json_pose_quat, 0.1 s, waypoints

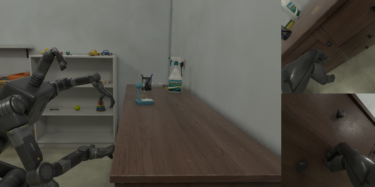R 638 22 481, 79 0 -62, 62 0 79, 0, tips 15 39 123, 21 49 124, 4 45 123, -12 51 122, -28 53 109. L 504 416 702, -11 0 -99, -99 0 11, 52, tips 15 -14 124, 21 -81 125, 4 -81 125, -13 -81 122, -27 -83 109. Base. Camera 706 -1235 1108, 3 98 -18, 100 -3 1
{"right": {"position": [0.638, 0.022, 0.481], "rotation": [0.310, 0.637, 0.634, 0.310], "gripper": 0.000, "thumb": [0.015, 0.039, 0.123], "index": [0.021, 0.049, 0.124], "middle": [0.004, 0.045, 0.123], "ring": [-0.012, 0.051, 0.122], "little": [-0.028, 0.053, 0.109]}, "left": {"position": [0.504, 0.416, 0.702], "rotation": [0.039, 0.706, -0.707, -0.037], "gripper": 0.052, "thumb": [0.015, -0.014, 0.124], "index": [0.021, -0.081, 0.125], "middle": [0.004, -0.081, 0.125], "ring": [-0.013, -0.081, 0.122], "little": [-0.027, -0.083, 0.109]}, "base": [0.000, 0.000, 0.000]}

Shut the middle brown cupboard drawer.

{"right": {"position": [0.648, 0.021, 0.481], "rotation": [0.304, 0.639, 0.637, 0.306], "thumb": [0.014, 0.043, 0.122], "index": [0.022, 0.051, 0.125], "middle": [0.004, 0.050, 0.125], "little": [-0.028, 0.054, 0.109]}, "left": {"gripper": 0.053, "thumb": [0.015, -0.013, 0.124], "middle": [0.004, -0.080, 0.125], "little": [-0.028, -0.083, 0.110]}}
